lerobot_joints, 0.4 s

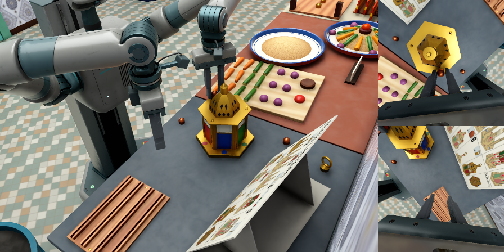R joints 138 31 -120 85 -51 93 -11, 604 -219 240, 0 0 -100, 82 -58 0, 42. L joints 125 28 -103 105 -59 87 38, 529 103 150, 0 0 -100, -56 -83 0, 28. Torso joints 486. Base. Camera 1076 -572 794, -53 52 -67, 75 66 -8
{"right_j1.pos": 137.6, "right_j2.pos": 30.7, "right_j3.pos": -120.0, "right_j4.pos": 84.7, "right_j5.pos": -50.8, "right_j6.pos": 92.6, "right_j7.pos": -10.6, "right_grip.pos": 33, "left_j1.pos": 125.2, "left_j2.pos": 28.4, "left_j3.pos": -103.3, "left_j4.pos": 104.9, "left_j5.pos": -59.3, "left_j6.pos": 87.0, "left_j7.pos": 37.8, "left_grip.pos": 22, "t1.pos": 485.8, "forward.pos": 0.0, "left.pos": 0.0, "turn_left.pos": 0.0}

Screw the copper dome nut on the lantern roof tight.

{"right_j1.pos": 137.6, "right_j2.pos": 30.7, "right_j3.pos": -120.0, "right_j4.pos": 84.7, "right_j5.pos": -50.8, "right_j6.pos": 92.7, "right_j7.pos": -10.6, "right_grip.pos": 33, "left_j1.pos": 131.9, "left_j2.pos": 26.7, "left_j3.pos": -112.7, "left_j4.pos": 105.0, "left_j5.pos": -54.2, "left_j6.pos": 80.3, "left_j7.pos": 86.0, "left_grip.pos": 22, "t1.pos": 485.7, "forward.pos": 0.0, "left.pos": 0.1, "turn_left.pos": 0.0}
